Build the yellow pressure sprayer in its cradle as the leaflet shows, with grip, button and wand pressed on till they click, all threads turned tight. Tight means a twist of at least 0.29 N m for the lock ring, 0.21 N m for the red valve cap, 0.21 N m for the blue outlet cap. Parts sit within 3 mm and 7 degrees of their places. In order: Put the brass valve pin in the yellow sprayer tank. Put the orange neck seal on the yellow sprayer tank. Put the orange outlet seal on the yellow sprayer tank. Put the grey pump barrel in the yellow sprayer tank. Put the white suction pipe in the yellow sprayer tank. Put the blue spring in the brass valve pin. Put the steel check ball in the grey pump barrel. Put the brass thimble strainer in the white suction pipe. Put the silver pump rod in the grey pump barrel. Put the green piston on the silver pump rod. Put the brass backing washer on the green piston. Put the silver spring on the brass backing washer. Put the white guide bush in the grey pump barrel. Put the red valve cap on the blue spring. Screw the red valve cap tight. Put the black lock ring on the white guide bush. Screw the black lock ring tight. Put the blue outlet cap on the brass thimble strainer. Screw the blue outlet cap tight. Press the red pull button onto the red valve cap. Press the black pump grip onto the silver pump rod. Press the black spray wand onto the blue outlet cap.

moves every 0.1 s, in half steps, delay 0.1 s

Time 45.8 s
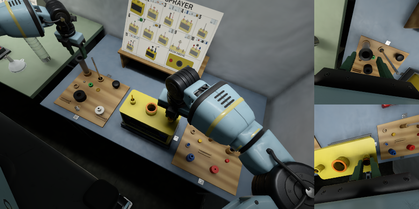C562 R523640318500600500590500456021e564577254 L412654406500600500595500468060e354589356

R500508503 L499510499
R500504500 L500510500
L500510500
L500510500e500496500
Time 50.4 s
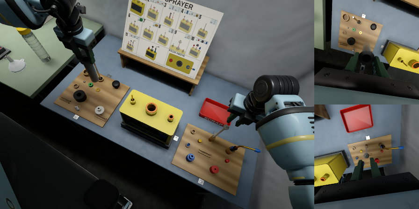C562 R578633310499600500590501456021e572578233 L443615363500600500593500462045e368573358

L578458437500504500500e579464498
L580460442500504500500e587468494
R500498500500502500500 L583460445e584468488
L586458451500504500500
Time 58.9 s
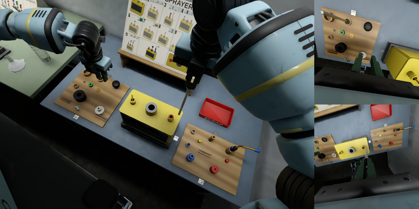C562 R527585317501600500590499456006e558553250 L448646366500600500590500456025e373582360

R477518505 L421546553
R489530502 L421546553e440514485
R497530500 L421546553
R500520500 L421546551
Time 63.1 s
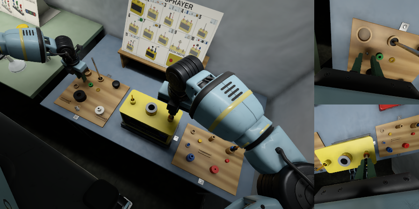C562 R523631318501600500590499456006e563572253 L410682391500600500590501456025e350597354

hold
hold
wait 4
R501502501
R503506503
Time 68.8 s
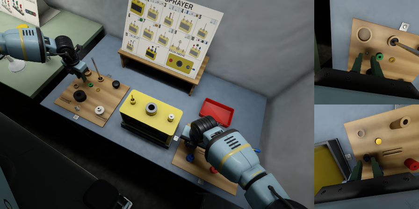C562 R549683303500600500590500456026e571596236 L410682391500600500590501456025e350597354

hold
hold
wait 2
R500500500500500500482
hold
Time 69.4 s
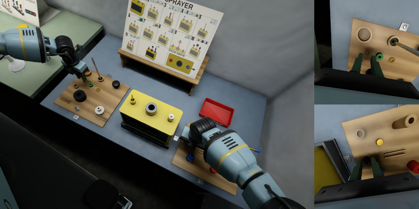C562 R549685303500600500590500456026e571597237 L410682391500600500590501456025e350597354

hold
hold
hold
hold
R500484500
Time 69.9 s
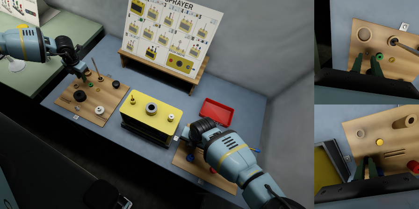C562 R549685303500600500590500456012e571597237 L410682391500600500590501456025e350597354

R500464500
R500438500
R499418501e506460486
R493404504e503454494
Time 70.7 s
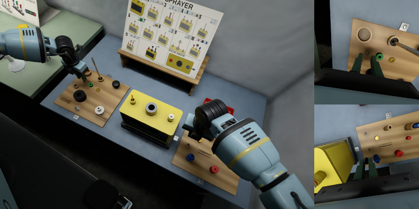C562 R545654305500600501590500456012e572584234 L410682391499600500590501456025e350597354

R451410526e486458535
R442422532e481460545
R435428536
R428436539
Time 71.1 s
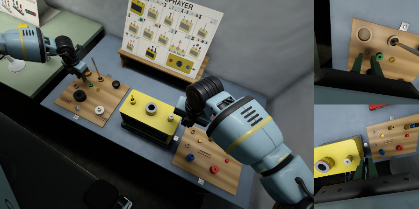C562 R534635311500600500590500456012e569576241 L410682391499600500590501456025e350597354

R422444542
R418452543e456466568
R415458543
R416460545500502500500 L500500500
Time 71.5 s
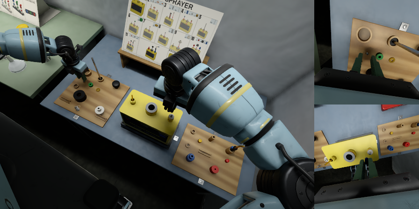C562 R517623320500600500590500456012e562569255 L410682391500600500590501456025e350597354

R416464545
R415462546e435472562
R413464545
R422476539
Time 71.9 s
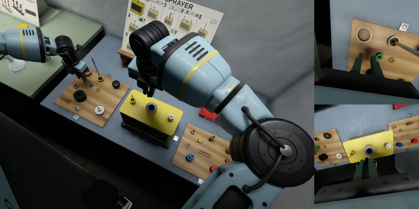C562 R498615330500600500590500456012e549563269 L410682391499600500590501456025e350597354

R435496533
R455524525
R473548514
R488550505e495518510
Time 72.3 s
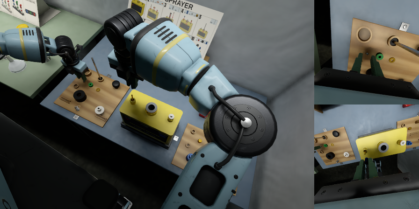C562 R486616337500600500590500456012e538563279 L410682391500600500590501456025e350597354

R497538500
R500520500
hold
hold
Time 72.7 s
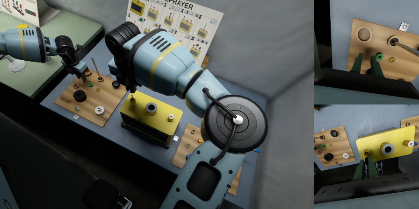C562 R485623337500600500590500456012e537566281 L410682391500600500590501456025e350597354

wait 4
R501502499 L500502500
R501506499 L500506500
R501510499 L501510499499502499500
R499512499 L501512499
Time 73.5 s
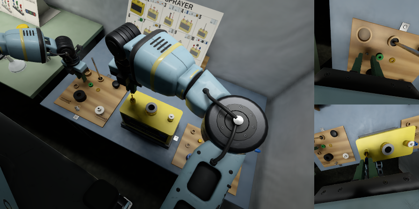C562 R485624337500600500590500456012e537566280 L410682391500600500590500456025e350597354

R499512499 L503512500
R499512499 L503512500
R501512499 L500510500
R500512500 L500510500
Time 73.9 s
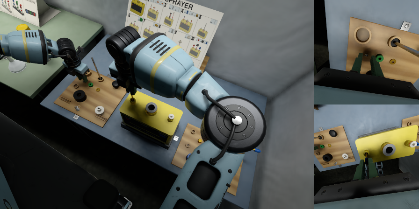C562 R485627337500600500590500456012e538567281 L410685391500600500589500455025e351598354

R500510500 L500510500
R500510500 L500512500
R500510500 L500512500
R500510500 L501510499
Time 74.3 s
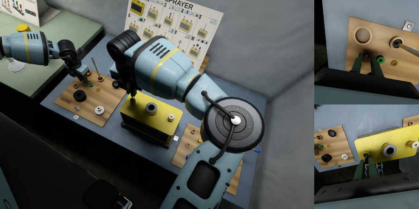C562 R485629336500600500590500456012e538569281 L410687391500600500589500455025e351599354

R500510500 L501510499
R500512500 L500510500
R500512500 L500508500
R500510500 L500504500
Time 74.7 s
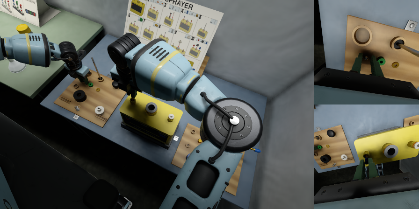C562 R485631337500600500590500456012e538570281 L410689391500600500589500455025e352600354

R500510500
R500510500
R500510500
R500510500
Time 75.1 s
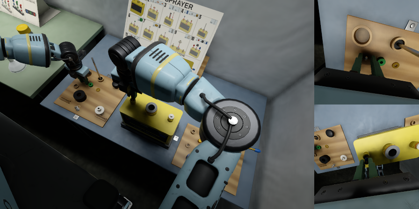C562 R485633336500600500590500456012e538571281 L411690391500600500589500455025e352601354

R500512500
R500512500
R500512500
R500510500
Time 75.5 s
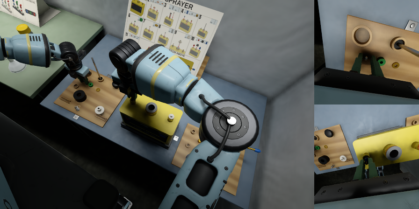C562 R485636337500600500590500456012e538573282 L411690391500600500589500455025e352601354

R500510500
R500510500
R500500500 L500500500
hold
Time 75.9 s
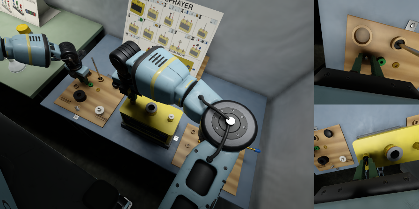C562 R485637337500600500590500456012e538574282 L410690390500600500589500455025e352601354

hold
hold
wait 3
R500496500
R500494500
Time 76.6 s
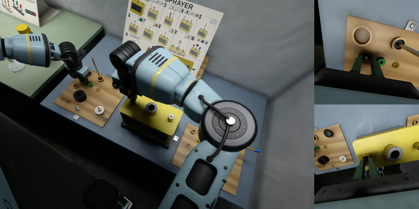C562 R485637337500600500590500456012e538574282 L411690391500600500589500455025e352601354

hold
R499500501
R499504501
R499508499
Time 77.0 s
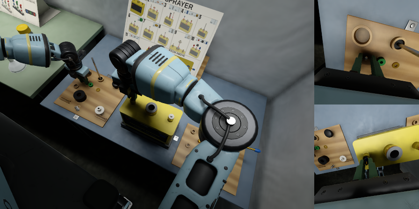C562 R485636337500600500590500456012e538573282 L411690391500600500589500455025e352601354

R500510500
R500510500
R500510500
R500510500
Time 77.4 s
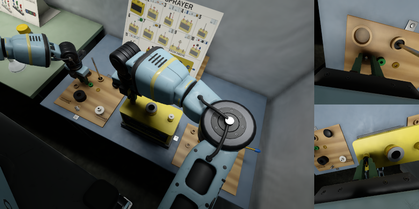C562 R485638337500600500590500456012e538574282 L411690391500600500589500455025e352601354

R500512500
R500510500
R500506500
hold
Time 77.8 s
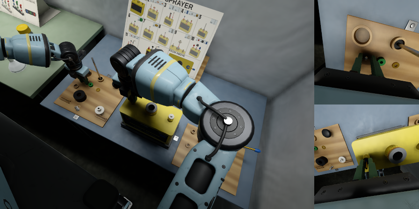C562 R485640337500600500590500456012e538576282 L411690391500600500589500455025e352601354

hold
hold
R500500500500500500512 L500500500500500500484
hold
hold
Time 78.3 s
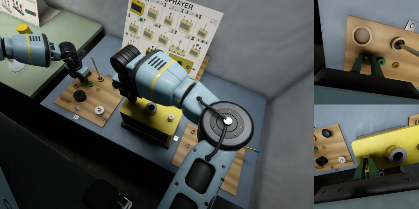C562 R485641337500600500590500456014e538576282 L411690391500600500589500455024e352601354

hold
hold
hold
R500484500 L500482500
R500464500 L501462499
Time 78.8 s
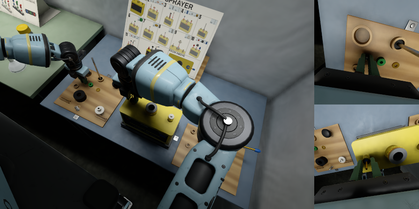C562 R485641337500600500590500456024e538576282 L410689390500600500589500455011e352601354

R501442499 L509436495
R506432497500500500507 L519418488
R519442494e512466484 L535412479
R540464487e524476475 L548418467e507480505
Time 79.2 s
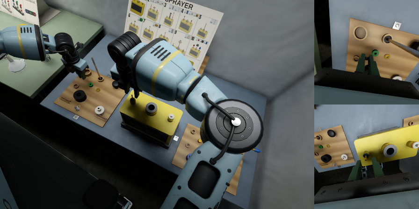C562 R486628336500600500590500456031e539571281 L413675389500600500589500455011e349596354

R565488479e544492462 L565430459e529474514
R585506471e559508451 L574444451
R593510468e563512445 L580446448
R598514467e562512440 L580454445
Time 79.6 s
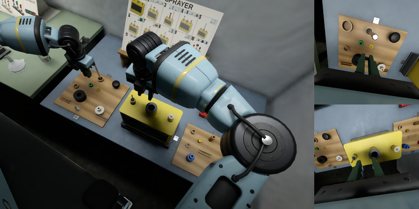C562 R501626331500600500590500456031e547568273 L428660379500600500589500455011e354590356

R598514467e556512437 L581454447
R599514466e551512437 L580454445
R598514464e547512435 L580452448
R598514467500498500500e541514435 L580454448500500500500
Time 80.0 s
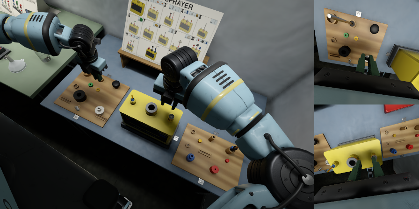C562 R522629323500600500590500456031e560571259 L445650367500600500589500455011e367586360

R595522467e535520441 L580454448
R593532468e531520442 L581454447
R589544470 L581452447
R585550471 L581452447500500500500
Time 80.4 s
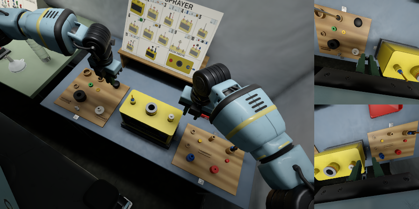C562 R542635316499600500590501457031e568575245 L463640356500600500589500455011e384581361

R572558475 L580454448
R557558480 L580454448
R543562485 L580454448500498500500
R536564489e505522487 L580454448
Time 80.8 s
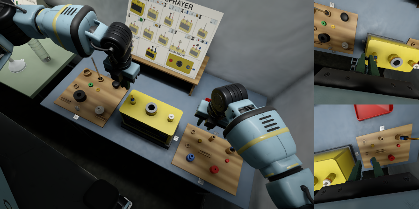C562 R557647311500600500590500457031e571582236 L480629344500600500589500455011e402576358

R529566490e503520492 L581458447
R523568492500500500500e502526496 L579468447e581476458
R516572494e500530500 L568492453
R512572495e498528504 L555520465
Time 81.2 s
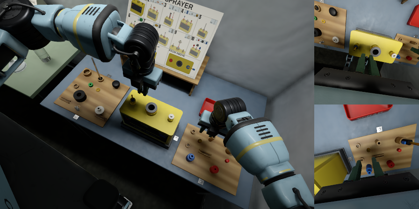C562 R563662309499600500590500457031e572587235 L497621332500600500590500456011e420571350

R507572496 L535550479
R503568500 L517564489
R500554500 L507558496
R500536500 L501540499
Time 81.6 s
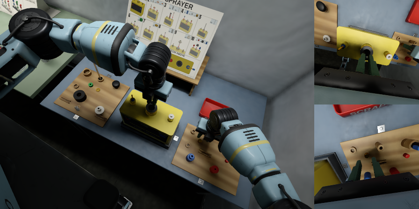C562 R564677308499600500590500457031e571594237 L504632328500600500590500456011e429575345

R500518500 L499520499
hold
R500500500
hold
hold
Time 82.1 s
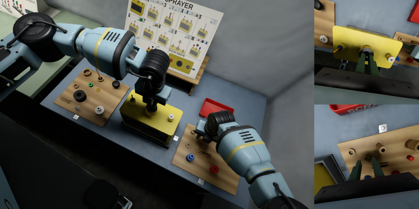C562 R564681308500600500590500457031e571596237 L504636328500600500590500456011e429578346

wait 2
L500506500
L500512503
L499514501
L499510501
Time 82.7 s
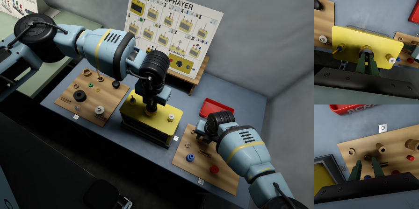C562 R564681308500600500590500457031e571596237 L504638328500600500590500456011e429578346

L500506500
hold
hold
hold
R500516500
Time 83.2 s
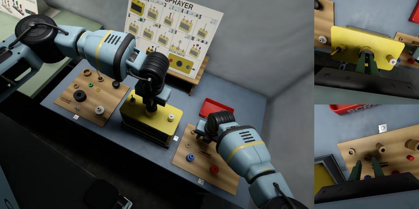C562 R564681308500600500590500457031e571596237 L504639328500600500590500456011e429579346

R500532497
R500538497
R500534500501502499500
R500520500
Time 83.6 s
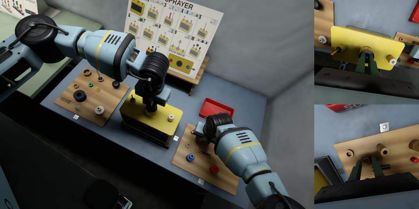C562 R564685308500600500590500456031e570599238 L504639328500600500590500456011e429579346

R500506500500500500500
hold
R500500500
hold
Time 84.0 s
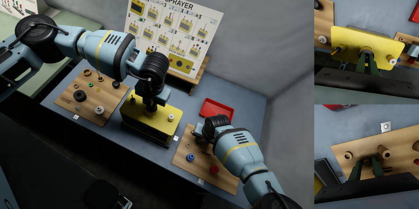C562 R564688308500600500590500456031e570600239 L504639328500600500590500456011e429579346

hold
R500500500500500500483 L500500500500500500512
hold
hold
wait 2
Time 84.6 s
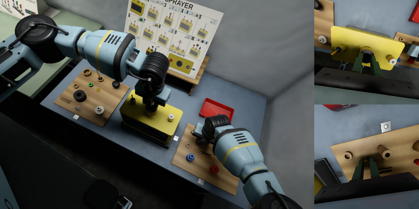C562 R564688308500600500590500456017e570600239 L504639328500600500590500456023e429579346

hold
R500484500e501486499 L499484501
R497464500e504476496 L496468504
R491438502e506468495 L481462518
R483424502 L465468533
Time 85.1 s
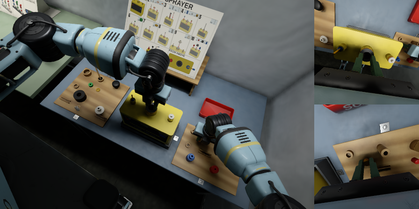C562 R564685308500600500590500456017e570598238 L504635329500600500590500456023e429577346

R468412510 L446478550
R453414514 L431490564
R443414515 L425496572
R437418514e493460522 L423496573
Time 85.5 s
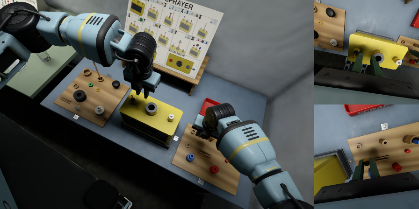C562 R558667310500600501590500456017e571590237 L493630339500600500590500456023e417575352

R438420516 L422496572
R438420516 L422494572e420494519
R437420517 L424494570
R436420516 L424496570
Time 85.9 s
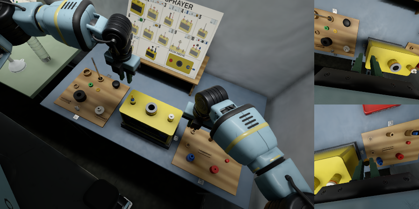C562 R544649313500600500590500456017e570582242 L476629355500600500590500456023e399575358

R437422514 L425498572501502501500
R441424516e479456533 L423496573
R448436515 L423496573
R458456511 L423496573
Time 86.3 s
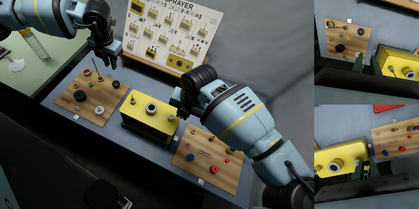C562 R531632317500600500590500456017e566574248 L459629370500600500589500455023e383576360

R471488507 L424498570
R483514505 L425498572e448500494
R490528501 L431506567e455500492
R497530500 L438518560
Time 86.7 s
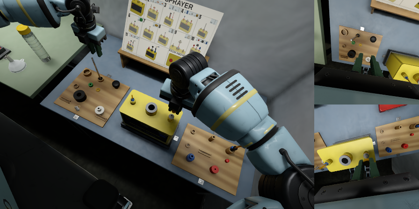C562 R524628319500600500590500456017e563571253 L443628386500600500589500455023e371577359

R500520500 L454540542
L474556524
L488552511
L496538504
